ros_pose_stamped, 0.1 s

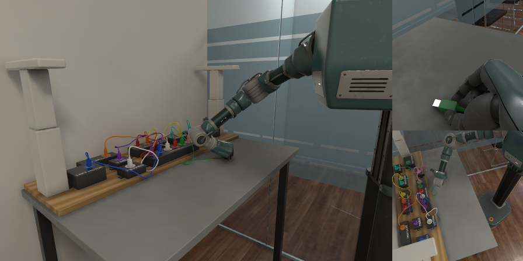R 413 -443 13, 4 -72 -69, -100 -6 1, 4, tips 16 32 124, 16 58 125, 7 43 71, -10 40 64, -21 39 57. Base. Camera 209 668 402, 30 -93 -23, -95 -31 -1
pose: {position: {x: 0.4131, y: -0.4430, z: 0.0129}, orientation: {x: 0.671, y: -0.629, z: 0.284, w: 0.271}}
gripper: {position: 0.0037}
thumb: {thumb_x: 0.0162, thumb_y: 0.0321, thumb_z: 0.1240}
index: {index_x: 0.0157, index_y: 0.0584, index_z: 0.1255}
middle: {middle_x: 0.0066, middle_y: 0.0432, middle_z: 0.0713}
ring: {ring_x: -0.0097, ring_y: 0.0401, ring_z: 0.0637}
little: {little_x: -0.0209, little_y: 0.0390, little_z: 0.0574}
base: {forward: 0.0000, left: 0.0000, turn_left: 0.000}

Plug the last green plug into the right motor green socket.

pose: {position: {x: 0.4141, y: -0.4425, z: 0.0308}, orientation: {x: 0.672, y: -0.629, z: 0.283, w: 0.269}}
gripper: {position: 0.0000}
thumb: {thumb_x: 0.0173, thumb_y: 0.0520, thumb_z: 0.1174}
index: {index_x: 0.0189, index_y: 0.0390, index_z: 0.1180}
middle: {middle_x: 0.0066, middle_y: 0.0432, middle_z: 0.0683}
ring: {ring_x: -0.0097, ring_y: 0.0402, ring_z: 0.0607}
little: {little_x: -0.0200, little_y: 0.0390, little_z: 0.0553}
base: {forward: 0.0000, left: -0.0001, turn_left: 0.000}
